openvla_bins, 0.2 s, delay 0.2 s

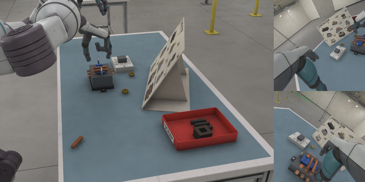R -168 -153 1372, 1 87 50, 95 -16 26, 44, tips 21 14 153, 21 101 155, 9 56 85. L -246 -423 1657, 0 87 48, -99 -7 13, 119, tips 21 14 152, 30 -130 154, 6 -130 154. Base. Camera 676, 0 -87 -49

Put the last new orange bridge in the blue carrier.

125 146 95 130 110 118 91 128 128 128 128 128 128 128 128 129 128 128 128 128 128 128 255 128 128 128 128 128 128 128 128 128 128 128 128
